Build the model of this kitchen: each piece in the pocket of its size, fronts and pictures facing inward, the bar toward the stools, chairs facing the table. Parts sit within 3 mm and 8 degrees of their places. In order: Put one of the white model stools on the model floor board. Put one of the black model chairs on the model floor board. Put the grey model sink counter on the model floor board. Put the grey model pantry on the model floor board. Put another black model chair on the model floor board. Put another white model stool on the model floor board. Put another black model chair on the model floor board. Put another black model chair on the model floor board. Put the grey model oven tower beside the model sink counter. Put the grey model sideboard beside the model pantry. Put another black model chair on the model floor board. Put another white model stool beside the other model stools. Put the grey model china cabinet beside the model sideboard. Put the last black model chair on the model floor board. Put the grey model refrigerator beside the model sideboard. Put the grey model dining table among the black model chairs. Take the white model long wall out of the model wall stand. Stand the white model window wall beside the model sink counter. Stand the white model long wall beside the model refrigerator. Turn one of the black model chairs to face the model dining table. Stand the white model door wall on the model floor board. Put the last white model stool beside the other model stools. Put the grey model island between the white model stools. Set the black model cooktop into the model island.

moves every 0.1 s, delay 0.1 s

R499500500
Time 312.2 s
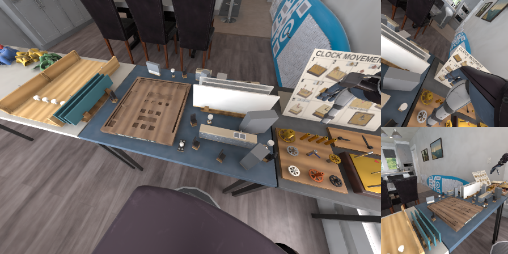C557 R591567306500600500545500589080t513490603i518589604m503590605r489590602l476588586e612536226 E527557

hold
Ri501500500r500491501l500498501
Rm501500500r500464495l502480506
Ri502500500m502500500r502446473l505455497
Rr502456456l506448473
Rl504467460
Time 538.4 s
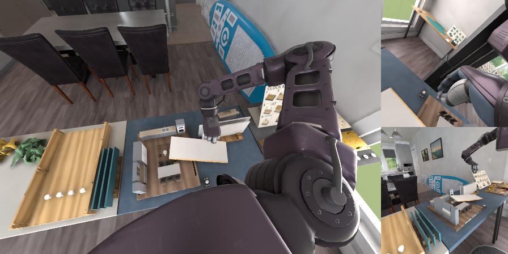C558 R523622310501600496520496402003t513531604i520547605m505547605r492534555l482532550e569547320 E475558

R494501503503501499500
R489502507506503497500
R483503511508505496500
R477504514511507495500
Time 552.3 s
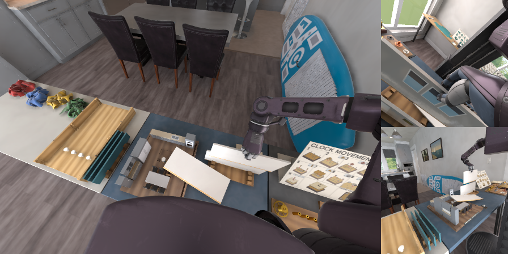C558 R558625293499600496472496404004t512531604i519547605m505547605r492536547l482535543e598546278 E510558

Rt500507498i500496499m500497499 B490522532
Rt500505498r500499501l500500501 B486532547
Rt500506498 B482539558
Rt500505499m500497499r500499502 B479544566
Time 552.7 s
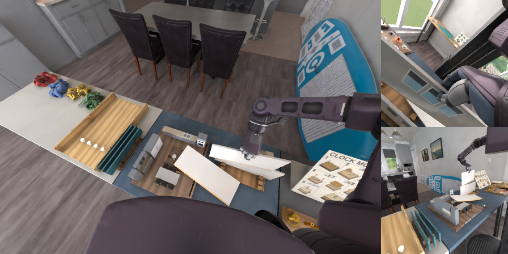C558 R557625293499600496472495404004t512530604i520547606m505547606r492536547l482535543e600546276 E510558

Rt500505499i499498499m500498499l501499501 B478545567
Rt501504499r500500502l501499502 B479543565
Rm500499499 B482538557
Rt501503499i500499500r500499502l500500502 B485531547
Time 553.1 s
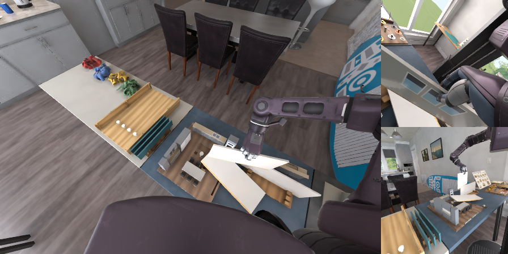C558 R558624293499600496472496404005t512529605i520547605m505547606r492535550l482534545e603546276 E510558

Rr500499502 B490521531
Rt500506498i500497499m500498499 B495510515
hold
Rm500497499r500500499
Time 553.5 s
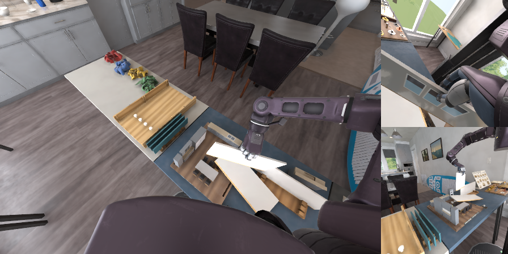C558 R559624293499600496472496404005t513530604i520547606m505548605r492534552l482534546e600546278 E510558

Rt501507498i499496499m500496499l500500499
Rt501509497m499495498r500501498
Rl500500498
Rt501507498m499497498r500501498
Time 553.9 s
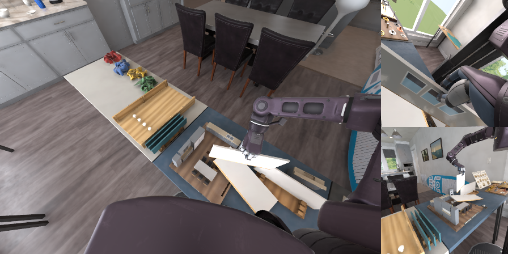C558 R558625293499600496472496404004t513530604i520546606m505547606r492535550l482534546e598546278 E510558

Rt501505499i499497499r500500499
Rm500498499l501500500
Rr500500501l501500501
Rt501505499
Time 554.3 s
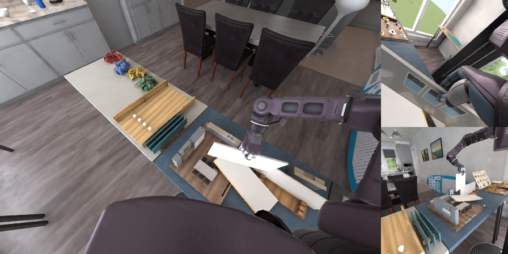C558 R558625293499600496472496404005t513529605i520547606m505547605r492535549l482534545e598546278 E510558

R498499500500501500500t500504499i500498499m500499499r500500502l500500502
R499499501500504500500t500503499
R500499503500507500500m500499500r500499502
R500499506500511500500r500499502l500499501
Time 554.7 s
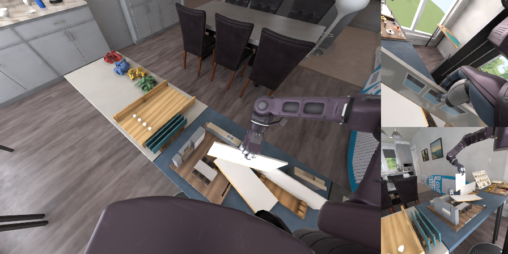C558 R558625294499600496468495405005t513529605i520547606m505548605r492535551l482534546e599546278 E510558

R500499508500515500500t501506498m500498499
R500499509501517500500m500497499r499500500
R500499510501518500500l500500499
R500499510500519500500t501508498i499496499m500496498r500501498e505499493
